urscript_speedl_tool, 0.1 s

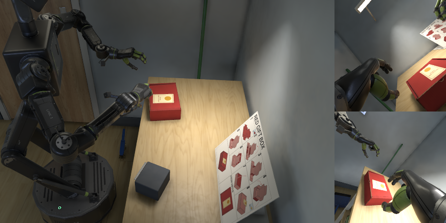R -100 885 1074, 17 88 44, 33 -47 82, 61, tips 14 9 123, 25 85 126, 6 84 126, -10 40 66, -21 39 59. L -136 908 1396, 73 68 -3, -68 73 13, 60, tips 15 -9 124, 23 -84 126, 6 -84 125, -10 -40 66, -21 -39 60. Base. Camera 1888, 1 67 74, 100 -2 0

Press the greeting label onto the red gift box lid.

speedl(in_tool([0.000, 0.000, 0.000, 0.00, 0.00, 0.00]), a=5) # right
rq_move(96) # right
set_thumb([0.000, 0.000, 0.000]) # right
set_index([0.000, 0.000, 0.000]) # right
set_middle([0.000, 0.000, 0.000]) # right
set_ring([0.000, 0.000, 0.000]) # right
set_little([0.000, 0.000, 0.000]) # right
speedl(in_tool([0.000, 0.004, 0.001, 0.00, 0.00, 0.00]), a=5) # left
rq_move(97) # left
set_thumb([0.000, 0.000, 0.000]) # left
set_index([0.000, 0.000, 0.000]) # left
set_middle([0.000, 0.000, 0.000]) # left
set_ring([0.000, 0.000, 0.000]) # left
set_little([0.000, 0.000, 0.000]) # left
set_base([0.000, 0.000, 0.00])
